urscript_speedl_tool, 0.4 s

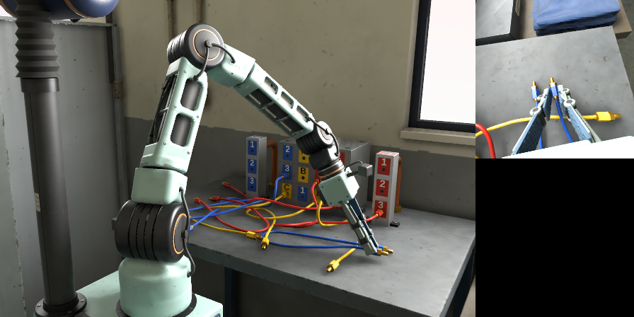R 310 434 990, 46 86 -21, -41 0 -91, 17. Base. Camera 474, 0 23 97, 100 0 0

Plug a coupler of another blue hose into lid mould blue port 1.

speedl(in_tool([-0.064, -0.013, -0.186, 0.24, 0.08, -0.41]), a=5)
rq_move(255)
set_base([0.000, 0.000, 0.000])
